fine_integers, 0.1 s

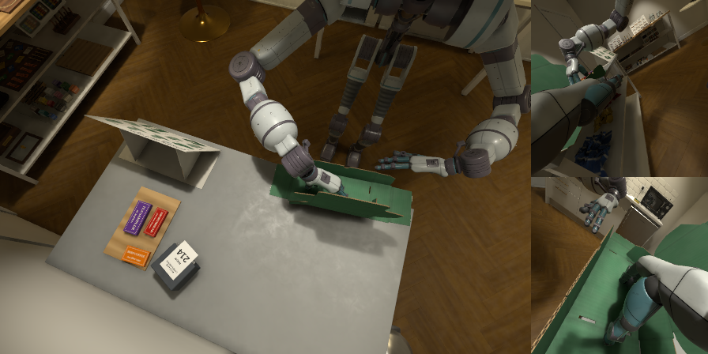R 679 -73 871, 2 2 -100, -1 100 2, 110, tips 19 -8 153, 30 121 155, 5 123 154. L 471 211 822, 9 -28 -96, -23 93 -29, 35, tips 72 -128 92, 37 -177 119, 7 -189 126. Base. Camera 1076 -120 1893, -34 -18 -93, -36 93 -5
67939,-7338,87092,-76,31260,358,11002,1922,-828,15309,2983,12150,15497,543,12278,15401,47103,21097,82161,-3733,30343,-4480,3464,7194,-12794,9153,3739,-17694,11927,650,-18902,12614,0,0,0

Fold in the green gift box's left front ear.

67788,-7386,86182,-80,31364,331,9502,2136,-282,15413,2986,12059,15487,615,12253,15470,49816,24205,81661,-3346,30568,-4254,3473,7175,-12808,9164,3735,-17692,11929,652,-18936,12612,-3,1,-2
